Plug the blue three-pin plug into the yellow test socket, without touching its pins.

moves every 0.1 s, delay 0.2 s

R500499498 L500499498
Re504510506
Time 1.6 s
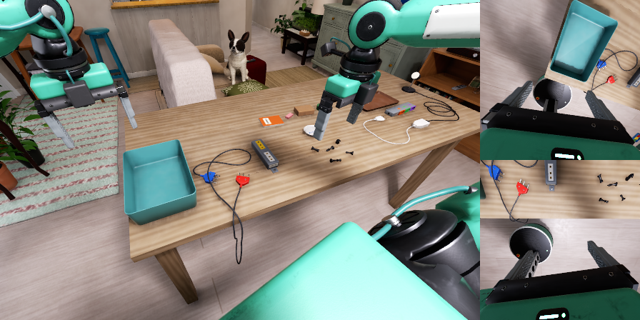C544 R556571355499600500583501555110e629504298 L427565340499600500583501555110e376522263

Re510525513
Re513536518
Re511539519
R500499499e509540519
Re506538519
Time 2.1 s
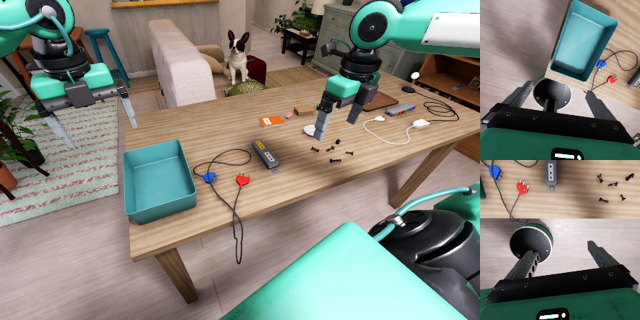C544 R556571355499600500583501555110e633514302 L427565340499600500583501555110e376522263

Re504537519
Re502535518
Re501534517
Re499531516
Re498527514
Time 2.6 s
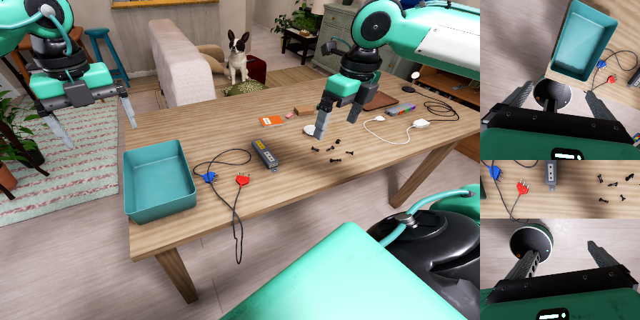C544 R556571355499600500583501555110e636533310 L427565340499600500583501555110e376522263

Re497522512
Re497520511
Re497515509
Re497512508
R499499498e498511507
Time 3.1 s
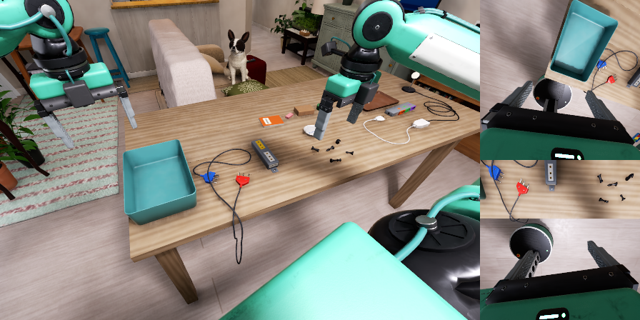C544 R556571355499600500583501555110e636546316 L427565340499600500583501555110e376522263

Re498509506
Re498508506
hold
Re499507505
hold
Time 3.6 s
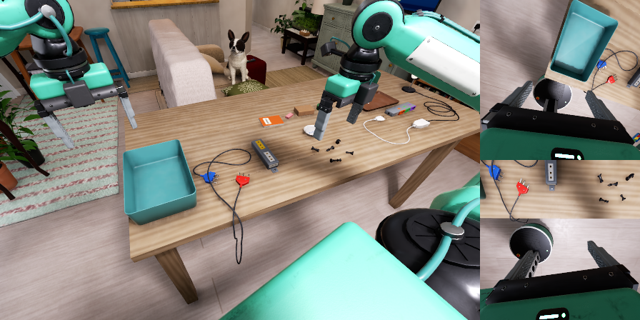C544 R556571355499600500583501555110e635550318 L427565340499600500583501555110e376522263

Re498507503
Re499506503
Re498506504 Le500501501
hold
Re498507503
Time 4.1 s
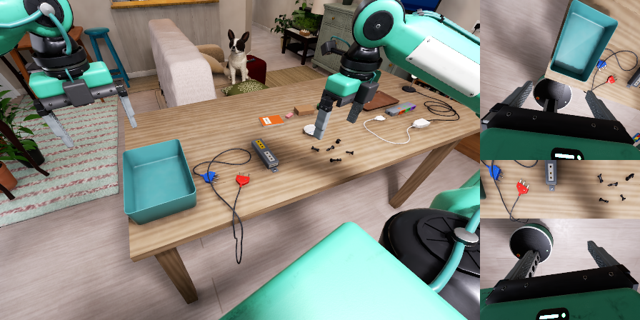C544 R556571355499600500583501555110e634552319 L427565340499600500583501555110e376522263

Re499506503
R496500500500500500460e496504506 Le501501503
R489503503500501500460
R479506507501501500460
R467512512500502500460 L499500499
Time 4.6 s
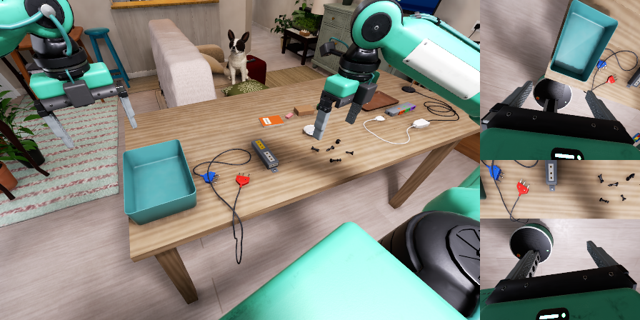C544 R555572355499600500583501555096e633554321 L427565340499600500583501555110e376522263

R458516515499504500461
R453518517499505500500e468493536
R451519518499507500500e464493537
R449519518499508501500e461495536
R450521518498508501500e461499533
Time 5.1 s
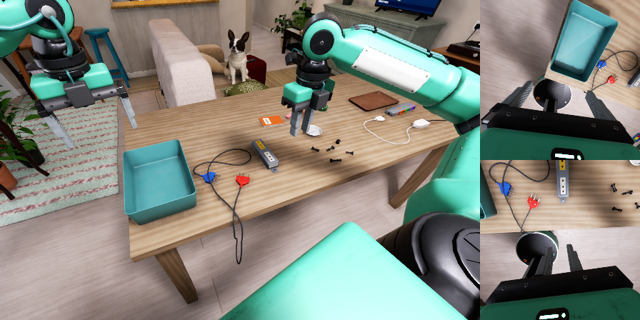C544 R535580363500600498587501549028e622552336 L427565340499600500583501555110e376522263

R450523518498508500500e457500532
R451523518498509500500
R451524517499510500500
R452526517499510500500
R453527516498510500500
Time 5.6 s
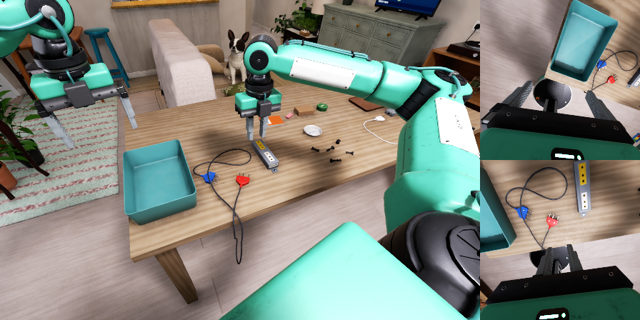C544 R508592374500600494594502535028e600551353 L427565340499600500583501555110e376522263

R454529516497512500500
R455532515497513500500e455510515
R459534513498513500500e458515511 Le501502502
R463535511498514499500e462520508
R470535509497514499500
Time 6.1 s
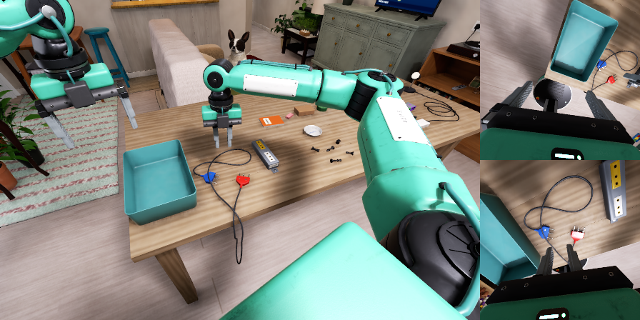C544 R486606382500599489599502517028e576556363 L427566340499600500583501555110e376522263

R477533506498512499500
R486529502499509500500
R493523500
R496515499500501500500
R498509499
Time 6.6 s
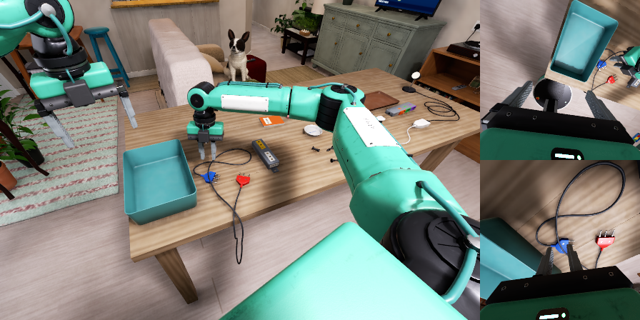C544 R471626387499599484600500494028e561565366 L427565339499600500583501555110e376522263

R499504499
R500502499
hold
hold
hold
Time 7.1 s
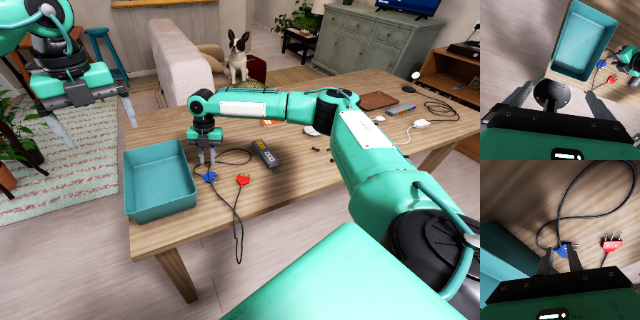C544 R470630387499599484600500494028e559567366 L427565339499600500583501555110e376522263

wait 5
R500498497
R500497497
hold
hold
hold
R500501501
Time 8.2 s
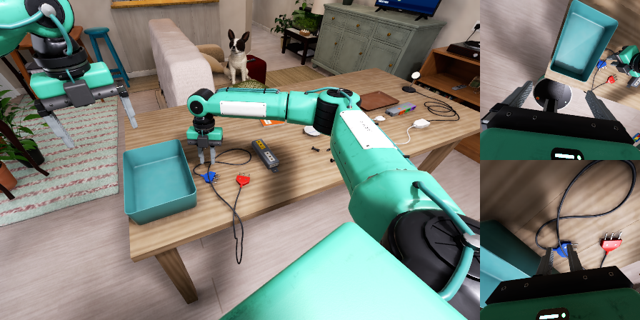C544 R470629387499599484600500494028e559567366 L427565340499600500583501555110e376522263

R500503504
R500508506500502500500
R500513507500503500500
R501517506
R501517503501501500500
R500513500
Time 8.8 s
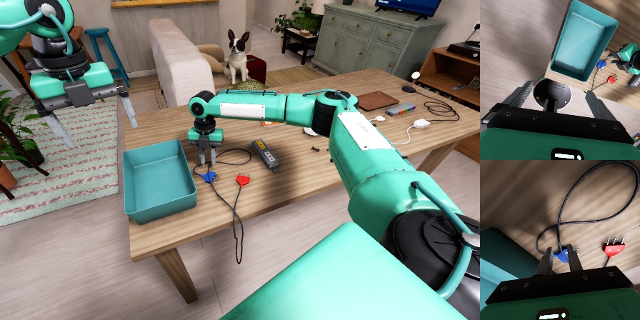C544 R470633389499599484600500491028e558569366 L427565340499600500583501555110e376522263

R500507499
R500502499
hold
hold
R500499499500500500472
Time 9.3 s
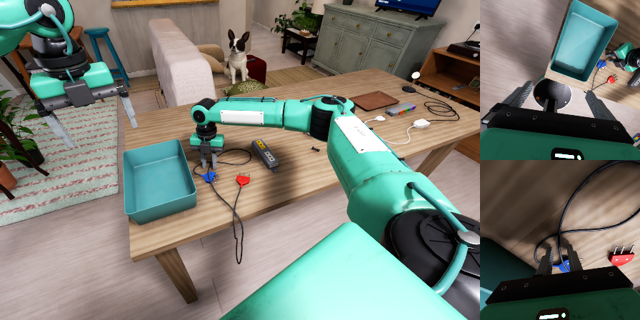C544 R471639391499599485600500490028e558572365 L427565339499600500583501555110e376522263

hold
hold
hold
hold
hold
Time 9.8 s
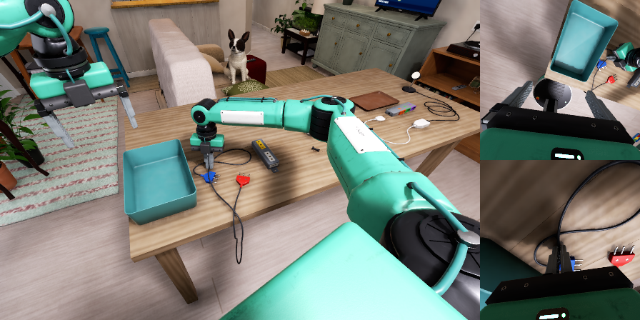C544 R471640391499599485600500490004e558572365 L427565340499600500583501555110e376522263

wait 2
R500493499
R502486499e500492501
R507479501501497501500
R513475503503492501500
R522478506505486501500
R530486508507482501500
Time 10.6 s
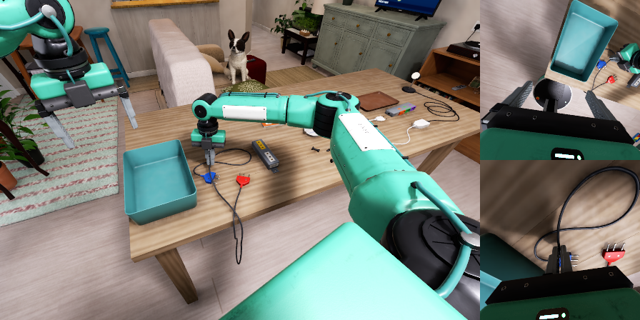C544 R473634391498599486600501494004e560569366 L427565339499600500583501555110e376522263

R532499508507481501500
R529507507507482501500
R521514505505486500500
R515517503504491499500e507503498
R508515501502495499500e503501499
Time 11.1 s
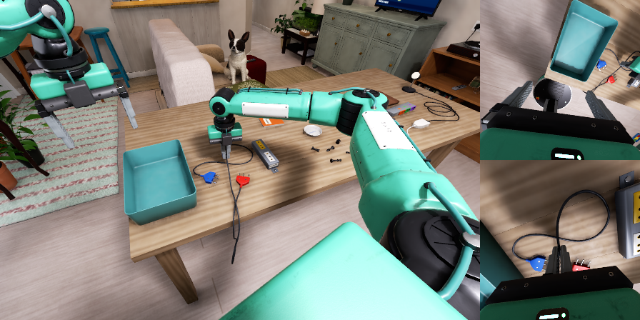C544 R487632396499600497597502525004e573566364 L427565340499600500583501555110e376522263

R504510500e499502500
R501506500e498504500
R500504499
hold
R500500499
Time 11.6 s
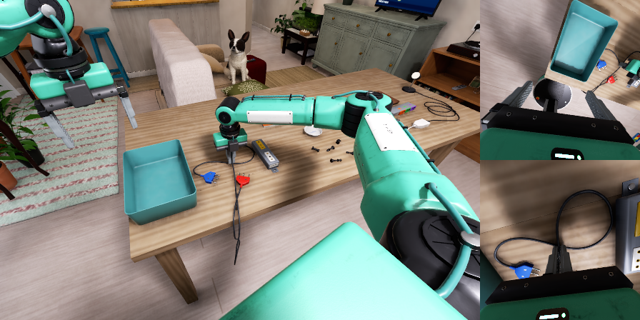C544 R491638397500600500595500532004e576568363 L427565340499600500583501555110e376522263

hold
hold
hold
hold
hold
hold
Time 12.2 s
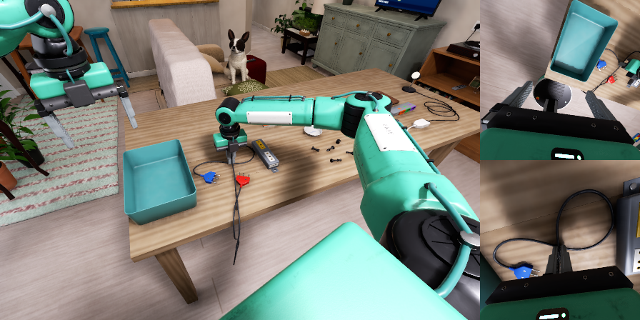C544 R491639397500600500595500532004e576568363 L427565340499600500583501555110e376522263

hold
hold
hold
hold
hold
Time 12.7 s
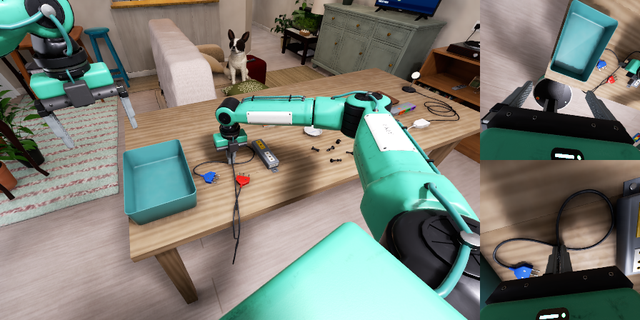C544 R491639397500600500595500531004e576568363 L427565340499600500583501555110e376522263

hold
hold
hold
hold
hold
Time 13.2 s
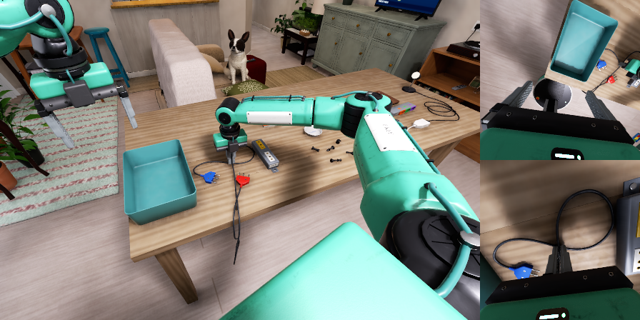C544 R491639397500600500595500531004e576568363 L427565340499600500583501555110e376522263

hold
hold
hold
hold
hold
R500499498501500500512
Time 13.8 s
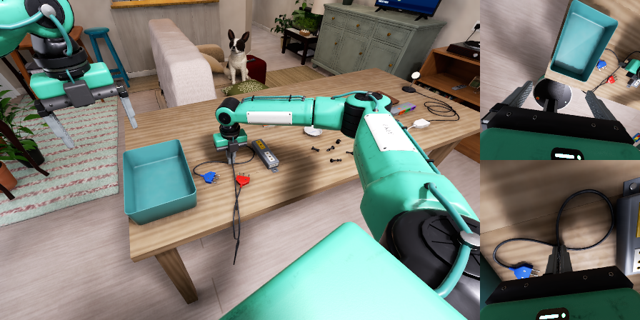C544 R491639397500600500595500531004e576568363 L427565340499600500583501555110e376522263

hold
hold
hold
R500498499500500500540
R499494498500500500540
R498488497500500501530
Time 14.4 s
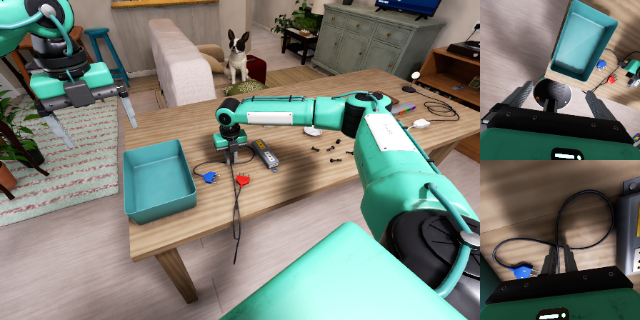C544 R491639397500600500595500531016e576568363 L427565340499600500583501555110e376522263

R494483492500495501500
R489480487501489502500
R484482483502481504500
R483487480503475505500
R482492479503471505500
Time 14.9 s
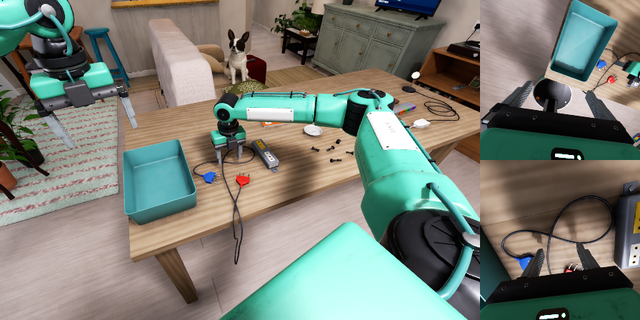C544 R488633394498600501592501539067e577566363 L427565339499600500583501555110e376522263

R482495478504470505500e497499501
R482498479505471506500e496499501
R483499481505473505500
R487501484505476504500
R490502487505479504500
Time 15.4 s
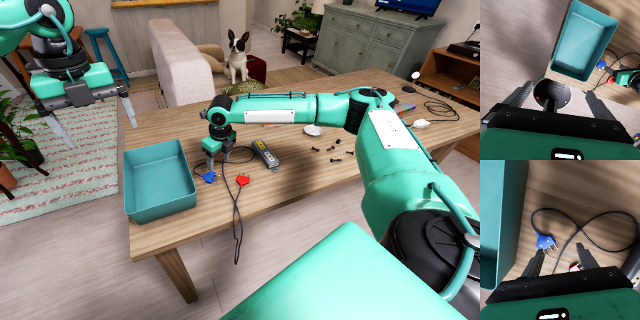C544 R479629384487599504561504579067e577565363 L427565340499600500583501555110e376522263

R493502491503484503500
R495501493503489502500
R496501495502494501500
R498502496501497500500
hold
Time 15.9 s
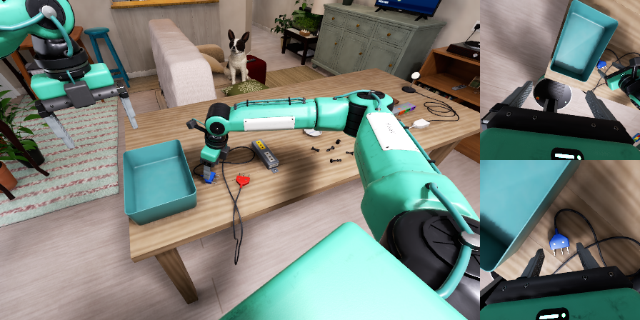C544 R474631378480598506530500596067e577567363 L427566340499600500583501555110e376522263

R500500498
hold
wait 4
R499503500
R498507501
R498514501
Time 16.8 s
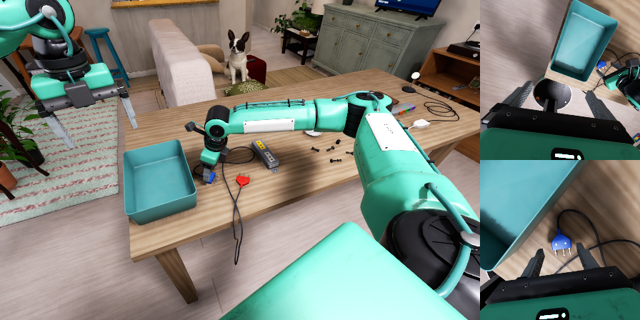C544 R473632377480598506527500596067e576568363 L427565340499600500583501555110e376522263

R498518501499500500500
R498516500
R499510499
R499504499
R499500499
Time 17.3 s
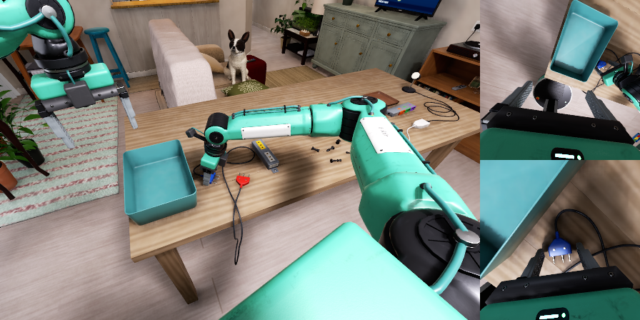C544 R472639378480598505527501596067e575571363 L427566340499600500583501555110e376522263

hold
R500499499501500500460
R500499499501500500460
R500498499500500500460
R500498499500500500460
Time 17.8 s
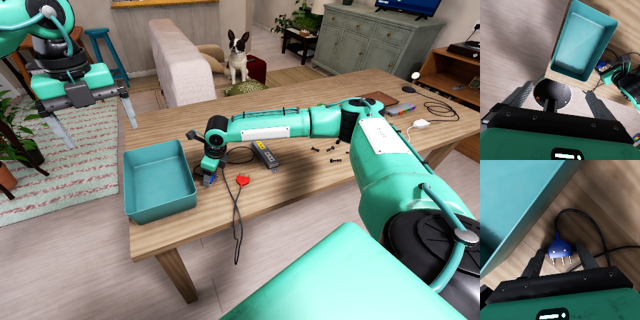C544 R472641378480598505527500596066e574572363 L427565340499600500583501555110e376522263

R500499499500500500490
R500499498500500500490
R500499499500500500490
hold
hold
R499498498
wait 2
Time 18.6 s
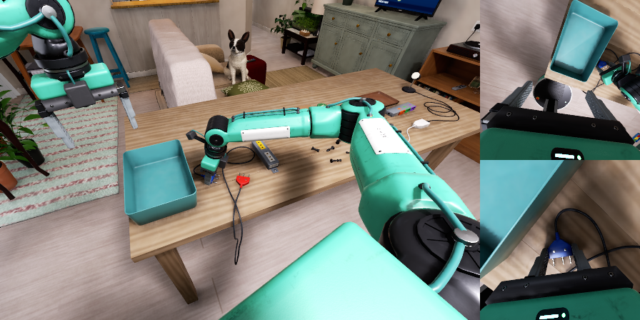C544 R472641378480598505527500596047e574572363 L427565340499600500583501555110e376522263

R500499499
hold
R500499499500501500500
R501496501500503500500
R502493503500507499500e499496501
R501493506500516499500e495495502
R500495509500524499500e493498502
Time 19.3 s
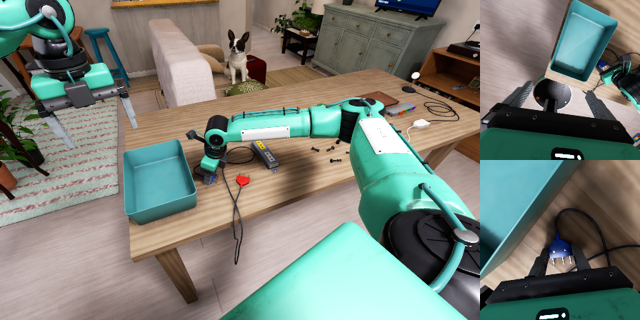C544 R472640379480598505529501596047e575572363 L427566340499600500583501555110e376522263

R500496512500528498500e490499503
R500497513500530499500
R499498513500530500500
R499500512501529500500
R499501509501525500500
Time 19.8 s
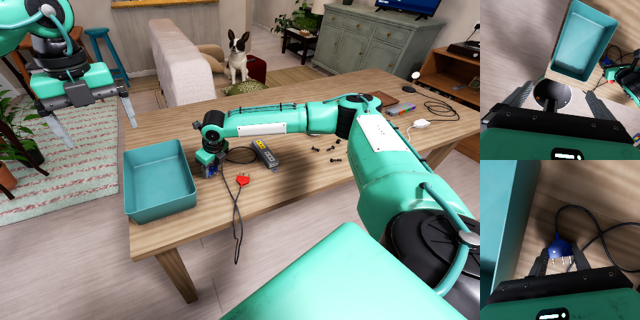C544 R473637384486598513566500575047e572569364 L427565340499600500583501555110e376522263

R499502507502522500500
R500502505502516501500
R499502503501511501500
R500502501e494499501
R500502500500502500500
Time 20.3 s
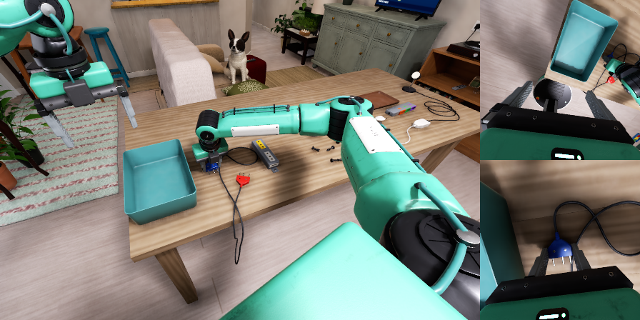C544 R472639390492598519592500539047e568572364 L427565340499600500583501555110e376522263

hold
R500501499
hold
hold
R500499499
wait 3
